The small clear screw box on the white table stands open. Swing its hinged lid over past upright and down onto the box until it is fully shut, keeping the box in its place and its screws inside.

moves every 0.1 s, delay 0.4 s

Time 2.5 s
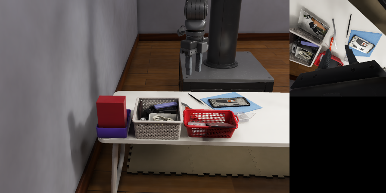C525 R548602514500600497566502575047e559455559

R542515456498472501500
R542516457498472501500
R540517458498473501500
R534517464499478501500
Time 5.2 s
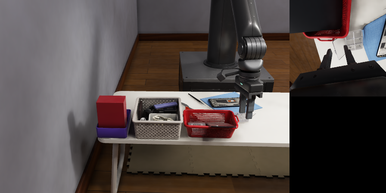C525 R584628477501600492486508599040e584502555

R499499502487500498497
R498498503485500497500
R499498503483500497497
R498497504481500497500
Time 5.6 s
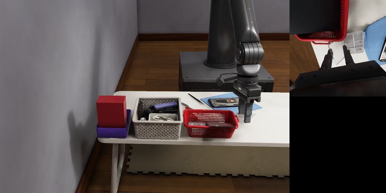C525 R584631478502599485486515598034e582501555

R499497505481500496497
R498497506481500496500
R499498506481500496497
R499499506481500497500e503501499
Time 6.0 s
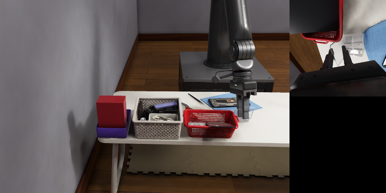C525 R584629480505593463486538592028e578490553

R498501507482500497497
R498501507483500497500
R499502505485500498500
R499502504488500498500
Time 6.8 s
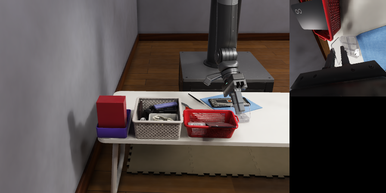C525 R583627485511564424491577564019e577493554

R499494506528500505500
R499496504528500505500
R499500508526500504500
R496504513523500504500
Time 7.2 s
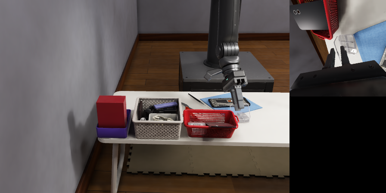C525 R582625488509580441488560579019e580482551

R497509514521500504500
R498512513519500503500
R498515512516500502500
R498516510512500502500
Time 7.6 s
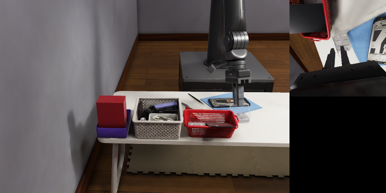C525 R582624492504596473486528595019e577478551

R499517507509500502500
R500516504505500501500
R500514501
R500512500501500500500
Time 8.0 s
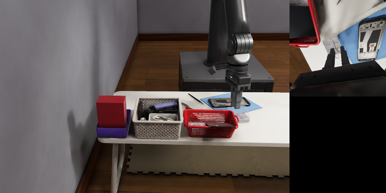C525 R581629497501600495486505599019e576487553

R500508499
hold
hold
R500489500500500500540
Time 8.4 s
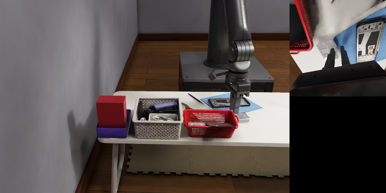C525 R581634498500600500486500599019e578492553

R500471500500500500540
R499454498500500500540
R500450499501500500540
R500456499501500500540
R500468500500500500540
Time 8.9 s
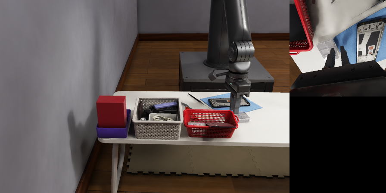C525 R581631498500600500486500599019e577487552

R500484500500500500540
R500495499501500500540
R500501499501500500540
R500501500500500500540
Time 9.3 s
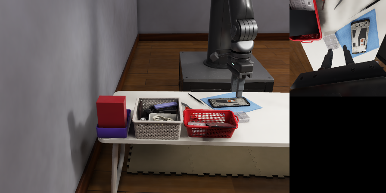C525 R581612498500600500486500599043e575468551

R500501500500500500535
hold
hold
hold
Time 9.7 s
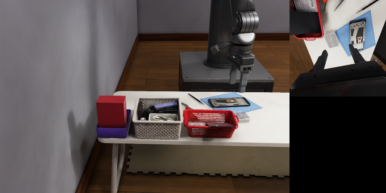C525 R581609498500600500486500599075e575467551

hold
hold
hold
hold
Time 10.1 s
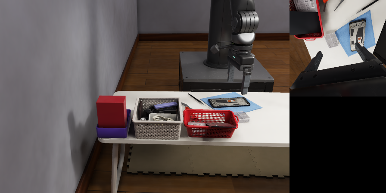C525 R581609498500600500486500599110e575467551

hold
hold
hold
hold
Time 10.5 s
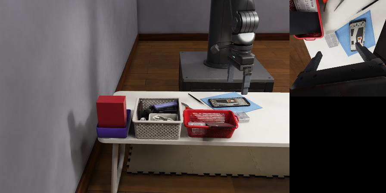C525 R581609498500600500486500599110e575467551

hold
hold
hold
hold
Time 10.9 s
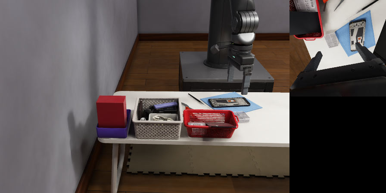C525 R581609498500600500486500599110e575467551

done
